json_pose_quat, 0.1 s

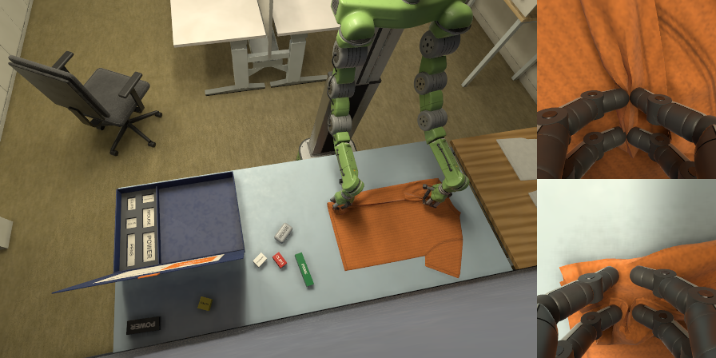R 527 -223 24, 0 0 -100, 0 100 0, 8, tips 18 -13 147, 18 11 146, -18 12 147, -18 -12 147. L 589 250 24, 0 0 -100, -84 54 0, 0, tips 19 10 145, 18 -6 143, -18 -7 144, -18 8 144. Base. Camera 969 -717 1459, -41 10 -91, 18 98 2
{"right": {"position": [0.527, -0.223, 0.024], "rotation": [0.001, 0.000, -1.000, 0.000], "gripper": 0.008, "thumb": [0.018, -0.013, 0.147], "index": [0.018, 0.011, 0.146], "middle": [-0.018, 0.012, 0.147], "ring": [-0.018, -0.012, 0.147]}, "left": {"position": [0.589, 0.250, 0.024], "rotation": [0.000, 0.482, -0.876, 0.002], "gripper": 0.000, "thumb": [0.019, 0.010, 0.145], "index": [0.018, -0.006, 0.143], "middle": [-0.018, -0.007, 0.144], "ring": [-0.018, 0.008, 0.144]}, "base": [0.000, 0.000, 0.000]}

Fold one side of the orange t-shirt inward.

{"right": {"position": [0.527, -0.223, 0.023], "gripper": 0.015, "thumb": [0.018, -0.016, 0.147], "index": [0.018, 0.016, 0.146], "middle": [-0.018, 0.018, 0.147], "ring": [-0.018, -0.016, 0.147]}, "left": {"rotation": [0.001, 0.481, -0.877, 0.002], "thumb": [0.018, 0.002, 0.142], "index": [0.018, 0.004, 0.139], "middle": [-0.018, 0.005, 0.139], "ring": [-0.018, -0.005, 0.139]}}
